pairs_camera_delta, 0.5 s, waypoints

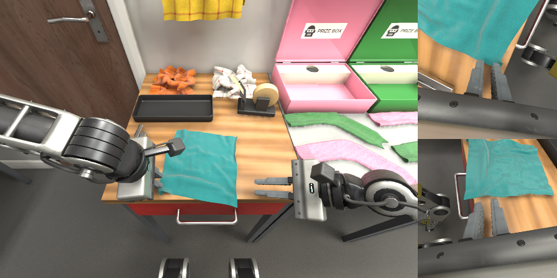R 119 110 421, -80 12 59, 8 -95 30, 13. L -121 96 432, 11 42 90, 9 90 -43, 13. Base. Head 0 52. Camera 1248, 0 -62 -79

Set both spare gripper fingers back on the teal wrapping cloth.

R: position x=+14 y=-23 z=-11 rotation rx=-24.9 ry=+16.6 rz=+11.3 | L: position x=-38 y=-36 z=+7 rotation rx=-5.9 ry=-10.6 rz=-11.7
